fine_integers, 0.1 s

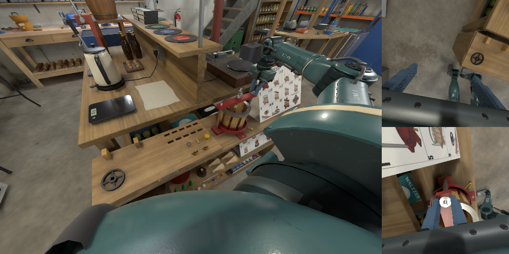R 392 -662 203, 0 0 -100, -99 11 0, 22. L 482 332 408, 0 0 -100, 0 -100 0, 110. Base. Head -35 46. Camera 95 -46 557, 56 -40 -72, -58 -82 0
39223,-66225,20332,-20908,23439,17,2183,48226,33218,40848,31411,17,5,11000,0,0,0,-6143,8079

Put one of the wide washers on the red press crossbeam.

39229,-66234,20351,-20907,23439,19,3583,48229,33234,40819,31411,17,4,11000,5,1,0,-6137,8078
